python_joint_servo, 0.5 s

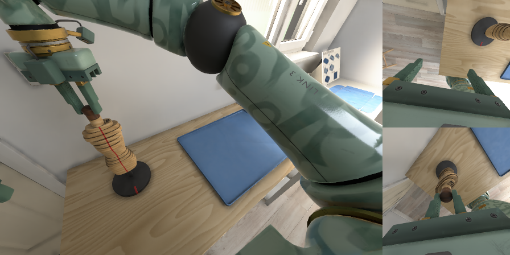R joints 129 -6 -90 54 -113 127 44, 536 57 349, 0 0 -100, -44 -90 0, 28. L joints 139 59 -101 122 156 -120 103, 414 256 298, 0 0 -100, 0 -100 0, 110. Torso joints 218. Base. Head -28 42. Camera 194 -39 518, 66 -35 -67, -47 -88 0
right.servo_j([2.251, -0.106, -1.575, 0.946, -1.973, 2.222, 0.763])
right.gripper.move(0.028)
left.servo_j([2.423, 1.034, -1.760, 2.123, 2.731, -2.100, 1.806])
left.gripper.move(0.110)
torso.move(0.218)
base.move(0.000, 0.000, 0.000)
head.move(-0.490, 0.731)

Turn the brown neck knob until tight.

right.servo_j([2.215, -0.097, -1.506, 0.965, -2.077, 2.274, 1.538])
right.gripper.move(0.022)
left.servo_j([2.425, 1.032, -1.760, 2.123, 2.733, -2.100, 1.808])
